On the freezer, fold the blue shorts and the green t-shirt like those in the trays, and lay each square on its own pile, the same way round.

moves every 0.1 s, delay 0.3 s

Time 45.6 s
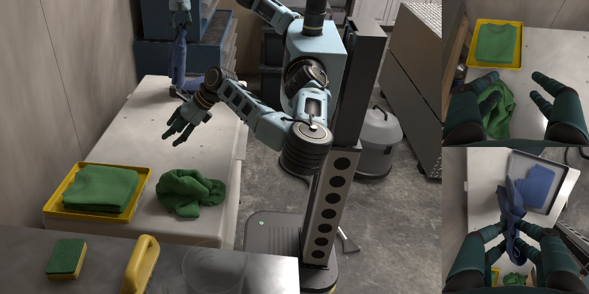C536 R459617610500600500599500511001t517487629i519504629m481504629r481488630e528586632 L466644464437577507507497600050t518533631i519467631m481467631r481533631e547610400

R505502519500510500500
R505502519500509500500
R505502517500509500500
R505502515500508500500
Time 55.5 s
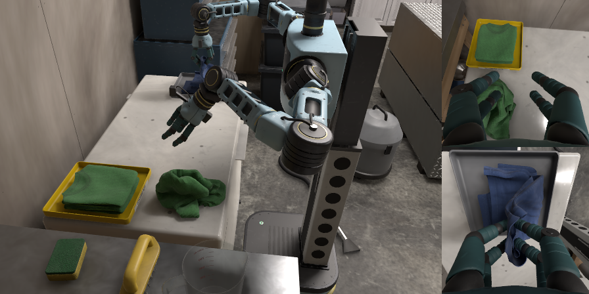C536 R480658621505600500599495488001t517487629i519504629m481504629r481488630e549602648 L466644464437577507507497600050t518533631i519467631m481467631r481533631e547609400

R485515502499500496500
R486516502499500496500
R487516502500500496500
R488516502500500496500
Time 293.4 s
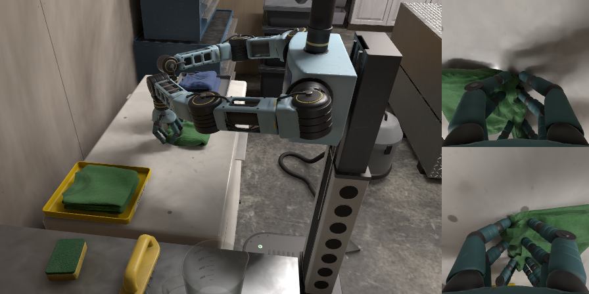C536 R454687549506598479599491488024t519486631i519526630m481517632r481485631e520628592 L453687520506600503401506512011t519512631i519485631m481476630r481511632e493623456

Rt500506500m500492499r500506500 Lt499495500i500505500r500493499
Rt500506500m500492499r500507500 L501502498t500495500i500506500r500493499
Rt500506499m500491498r500507499 Lt500495500i500506500
Rt500506499m500496498r500508498 Lt500495499i500507499
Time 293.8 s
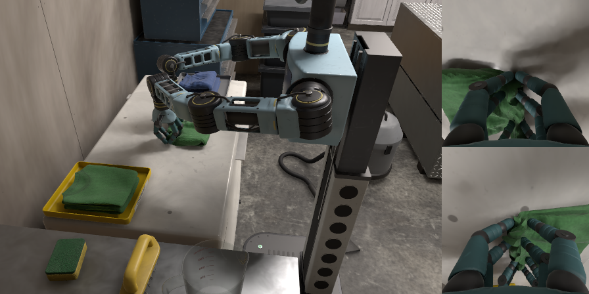C536 R454687549506598479599491488019t519491631i519526631m481513633r481489632e520628592 L452687520506600503401506512000t519507631i519490631m481476631r481506632e493623456

Rt500504499i500497500m500491497r500508497 Li500508499
Rt500513493i500479494m500474487r500524487 Lt500490495i500516492m500512497r500485492
Rt500522485i500463484m500460474r500537474 Lt500479487i500531480m500529488r500471480
Rt500525481i500458477m500455465r500542465 Lt500471479i500542465m500541477r500462466
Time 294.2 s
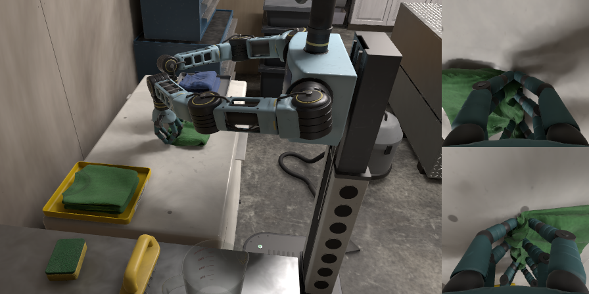C536 R454687549506598479599491488014t519497631i519527631m481513633r481492633e520628592 L452687520506600503401506512000t518504632i519492633m481476631r481503632e493623456

Rt500523483m500455465 L500502499t500471479i500541465m500539477r500466468
Ri500462478 L500502499
Lr500466469
L500503499
hold
L500502499
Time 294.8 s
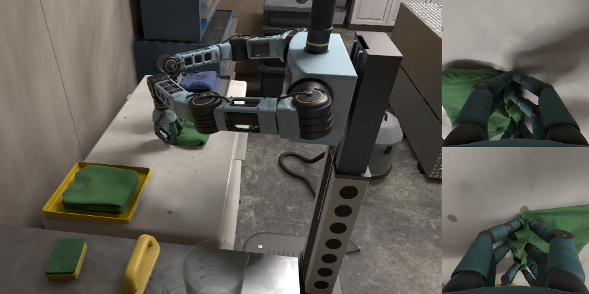C536 R454687549506598479599491488003t519501629i519521630m481512633r481494632e521628592 L453687520506600503401506512000t518502631i519493632m481480629r481497629e493623456

hold
R500503499
hold
R500502499
L500503499
hold
L500502499
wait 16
R500498500 L500498499
R500493500500500501500 L501494498
R501487499500500502500 L501488498
R502482499501500503500 L502483498
R504479499501500503500 L504479499500500501500
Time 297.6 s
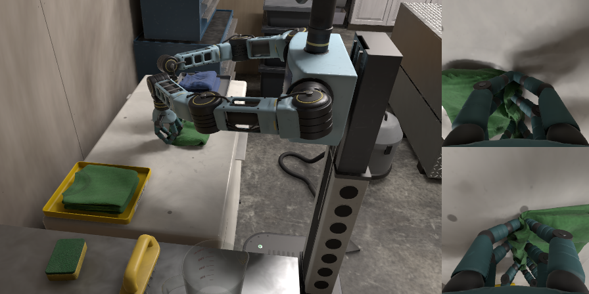C536 R454686549506598479599491488003t519501629i519521630m481512633r481494632e520628592 L453687520506600503401506512000t518502631i519493632m481480629r481497629e493623456

R504477499501500503500 L505477498500500502500
R505477498501500503500 L506476498
R506477498 L507477498500500502500
R508477498500500503500 L508477498500500502500
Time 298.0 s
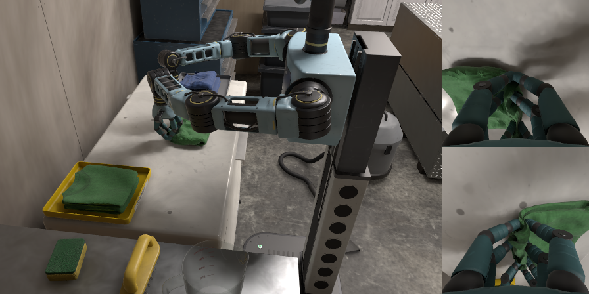C536 R455681549503598479599494488003t519501629i519521630m481511633r481494632e521627594 L453682520505600502401505512000t518502631i519493632m481480630r481497629e491621454

R510477498 L509478497500500502500
R511479498500500502500r500541466 L510479497500500502500
R511480498500500502500 L510480497501500502500
R510483498 L511483498
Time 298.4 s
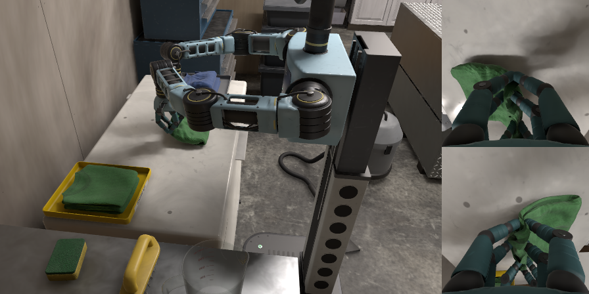C536 R456674549500598480599497488003t519501629i519521630m481511633r481494632e523624596 L455674520503600502401502512000t518502631i519493632m481480629r481497629e490617451

R509486498500500502500 L509486497500500501500
R506491498 L507491498500500501500
L504495498
hold
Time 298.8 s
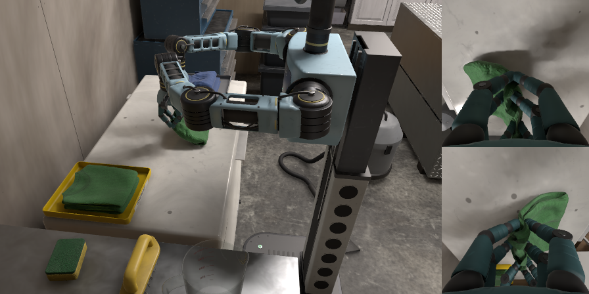C536 R459667548498598480599500488003t519501629i519521630m481511633r481494632e525622599 L458668519500600503401500511000t518502631i519493632m481480629r481497629e489615448

hold
hold
hold
hold
hold
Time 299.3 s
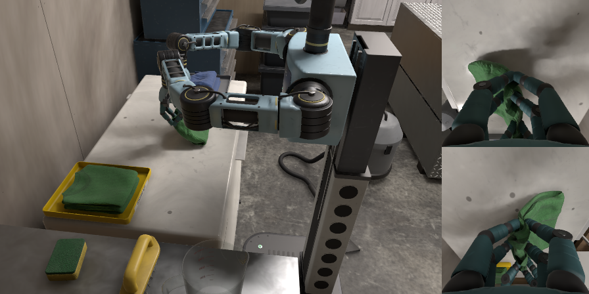C536 R460666548497598480599500488003t519501629i519521630m481511633r481494632e526621600 L459666519500600503401499511000t518502631i519493632m481480629r481497629e488614446

R501499499
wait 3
R504493498501500501500 L504493499500500501500
R507486498501500502500 L507487498500500502500
R510479497501500504500 L510479498501500504500
R512475497501500505500 L511474497501500504500
R512471497501500505500 L512470498501501505500
R512468497501500506500 L511468498501501505500m500538478
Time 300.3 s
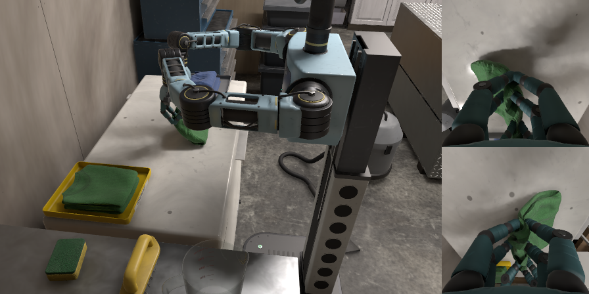C536 R461664548496598480599502488003t519501629i519521630m481511633r481494632e527621600 L460664519499600503401498511000t518502631i519493632m481480629r481497629e488613446

R510466498501500506500 L509466498501500506500
R508464498501499507500 L508465498501500507500
R507464498501499508500 L507464498501500508500
R506465498502500508500 L506465498501500509500
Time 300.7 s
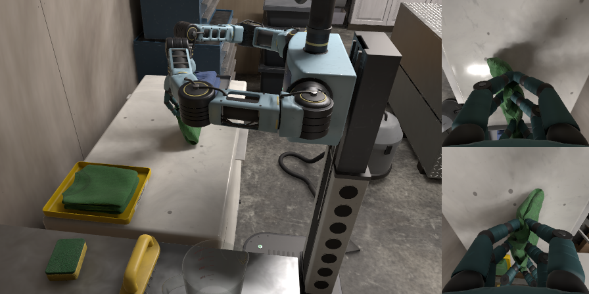C536 R465653548489598481599509488003t519501629i519520630m481511633r481494632e530617603 L463653519492600504401491512000t518502631i519493632m481480629r481497629e487608443

R505466498502500508500 L505467498501500508500
R504468498501500508500 L503469498501500508500
R503472498501500507500 L503472498501500507500
R502477499501500506500 L502476499501500506500
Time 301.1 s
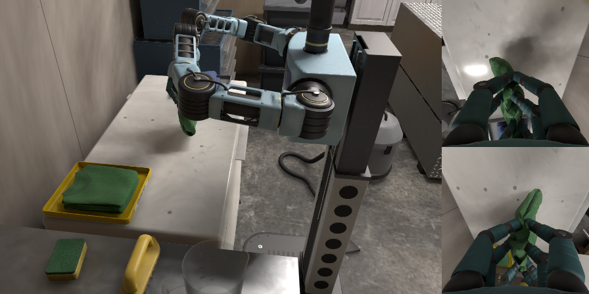C536 R467643547481597483598517489003t519501629i519520630m481511633r481494632e531614605 L465643519483598505402483512000t518502631i519493632m481480629r481497630e487603442

R501484499 L502484499
L501492499500500502500
hold
hold
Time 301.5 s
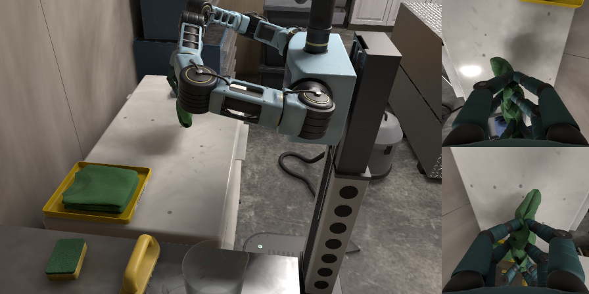C536 R467634547474595484596525489003t519501629i519520630m481511633r481494632e532611605 L465634519476597506404475511000t518502631i519493632m481480629r481497630e488598441

hold
hold
hold
hold
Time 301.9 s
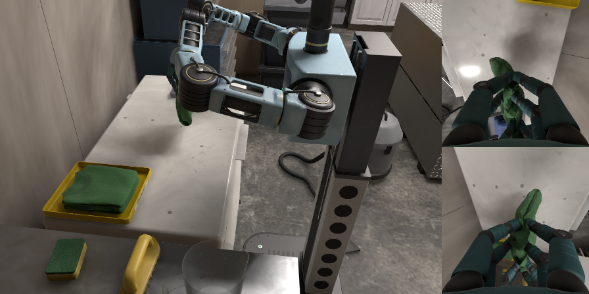C536 R467633547473595484596525489003t519501629i519520630m481511633r481494632e532611605 L465633519475597505404474511000t518502631i519493632m481480629r481497630e488597441

hold
hold
hold
hold
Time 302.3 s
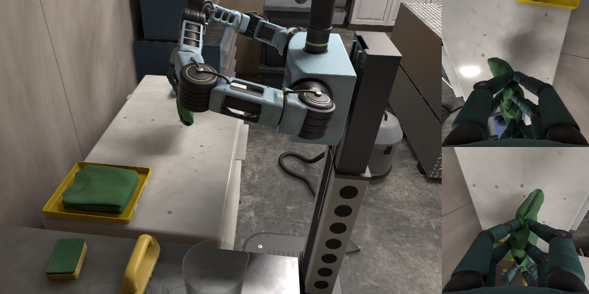C536 R467633547473595484596525489003t519501629i519520630m481511633r481494632e532611605 L465633519475597505404474511000t518502631i519493632m481480629r481497630e488597441

hold
hold
hold
hold
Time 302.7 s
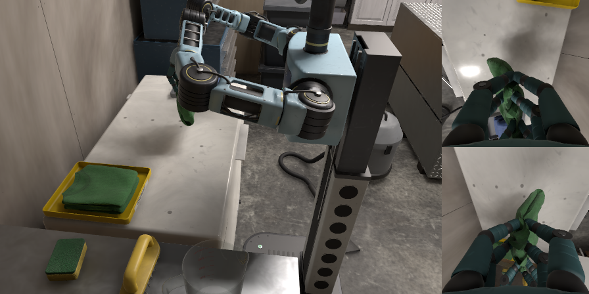C536 R467633547473595484596525489003t519501629i519520630m481511633r481494632e532611605 L465633519475597505404474511000t518502631i519493632m481480629r481497630e488597441

B500503501
B500514505
B500530512
B500545517
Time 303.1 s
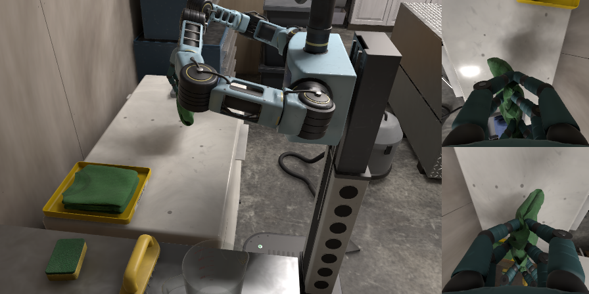C536 R467633547473595484596525489003t519501629i519520630m481511633r481494632e532611605 L465633518475597505404474511000t518502631i519493632m481480629r481497630e488597441

B501554521
B501556521
L502499500 B500551520
B500540515
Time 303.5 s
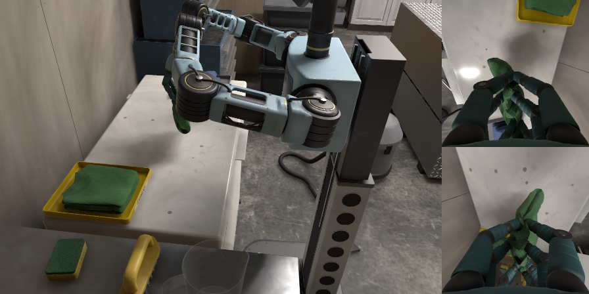C536 R463633530474595482596525492003t519501629i519520630m481511633r481494632e526611593 L462633501475597504404474508000t518502631i519493632m481480629r481497630e488597427

B500525509
hold
hold
R501500504
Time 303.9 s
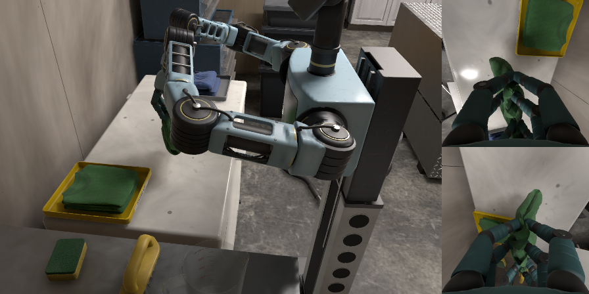C536 R459632503475595482597525497003t519501629i519520630m481511633r481494632e519611569 L460633474474597504403474503000t518502631i519493632m481480629r481497630e489597402

hold
hold
hold
hold
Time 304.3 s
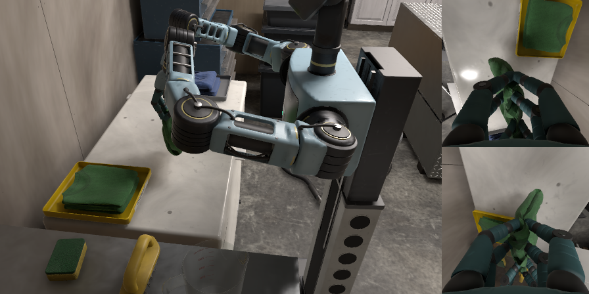C536 R459633504475595481597525497003t519501629i519520630m481511633r481494632e518611567 L460633475474597503403474503000t518502631i519493632m481480629r481497630e489597399

hold
hold
hold
hold
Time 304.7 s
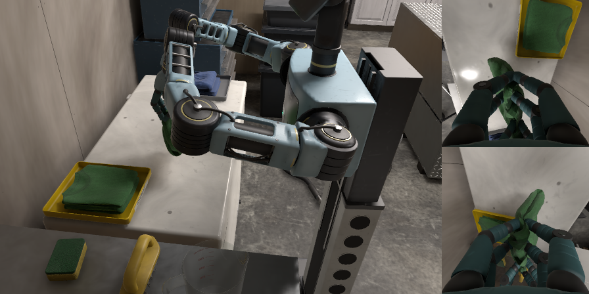C536 R459633503475595481597525498003t519501629i519520630m481511633r481494632e518611567 L460633474474597503403474503000t518502631i519493632m481480629r481497630e489597399

hold
hold
hold
hold
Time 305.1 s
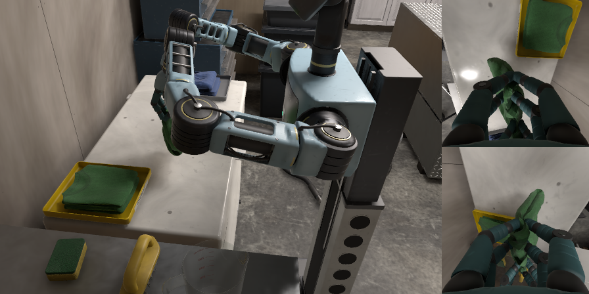C536 R459633503475595481597525497003t519501629i519520630m481511633r481494632e518611567 L460633474474597503403474503000t518502631i519493632m481480629r481497630e489597399

R498499494 L498499494
R495499488500501501500 L494499487500501501500
R492499481 L491500481
R490500477500502502500 L488500477500501501500
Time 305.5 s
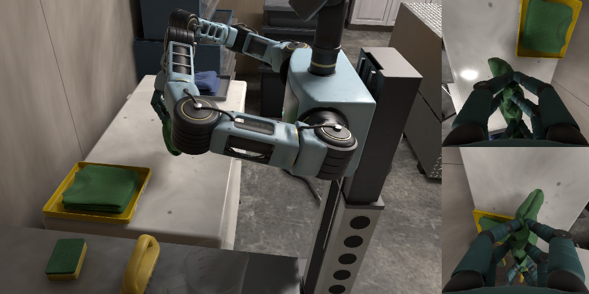C536 R459633503475595481597525497003t519501629i519520630m481511633r481494632e518611567 L460633474474597503403474503000t518502631i519493632m481480629r481497630e489597399

R488500475 L487500475500502501500
R487500474500502502500 L485500474500502502500
R485500472500502502500 L483500472500502502500
R484501471500502503500 L481501470500502502500
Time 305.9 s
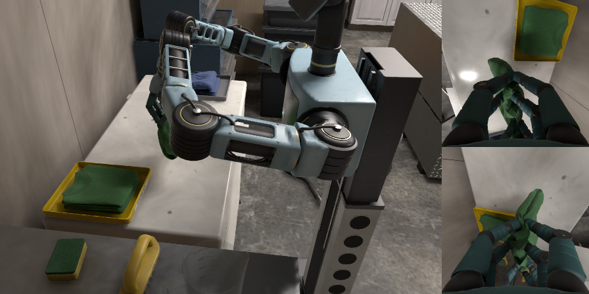C536 R456633497474595482596526496003t519501629i519520630m481511633r481494632e514611563 L456633469474596503404473504000t518502631i519493632m481480629r481497630e489597395

R483501469500502503500 L480501469500502502500
R482501469500502503500 L480502469500502502500
R481501469500502503500 L479502469500502502500
R481502469500502503500 L479502469500502502500
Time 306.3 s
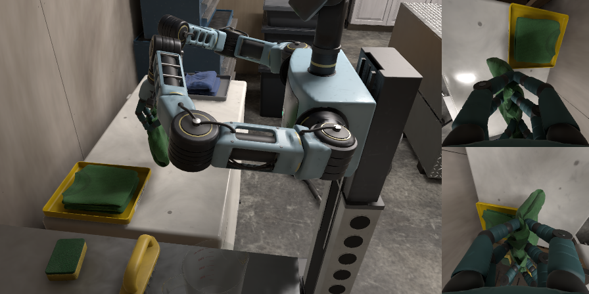C536 R451633489471594482596528494003t519501629i519520630m481511633r481494632e508611557 L450634460472596504404472506000t518502631i519493632m481480629r481497630e489598387

R480502469500502503500 L478502469500502503500
R480503470500502503500 L478502470500502503500
R480503471500502503500 L477503471500502503500
R480504473500502503500 L478504472500502502500
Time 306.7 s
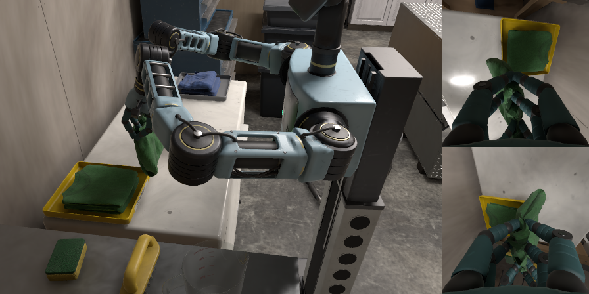C536 R444634478469594483595530492003t519501629i519520630m481511633r481494632e502610548 L443634450470595505405470508000t518502631i519493632m481480629r481497630e490599380

R480505474500502503500 L478505474500502502500
R481505476500502503500 L479506476500502502500
R482505478500502503500 L480505478500501503500
R483505480 L482505480
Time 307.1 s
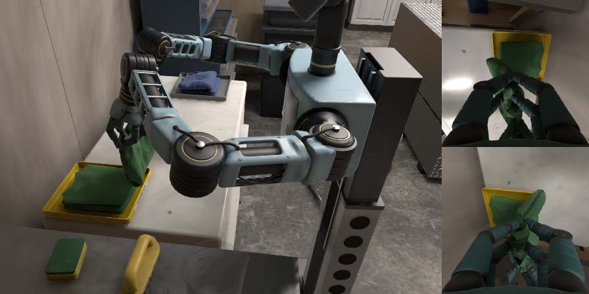C536 R436635468466593484594533490003t519501629i519520630m481511633r481494632e496609536 L435636439468594506406467511000t518502631i519493632m481480629r481497630e492601372

R485504483500501503500 L485504482500501502500
R488504486500501502500 L487504486
R493502491 L492503491500501501500
R497501495
